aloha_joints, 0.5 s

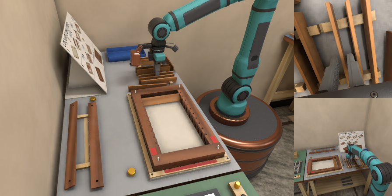R joints -7 -4 116 0 67 2, 590 61 43, 0 0 -100, -8 100 0, 16. Camera 793 966 607, -13 -77 -62, -99 16 2
[-0.115, -0.066, 2.029, -0.002, 1.174, 0.038, 0.14]

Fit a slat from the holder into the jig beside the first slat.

[-0.116, -0.065, 2.029, -0.002, 1.173, 0.038, 0.00]
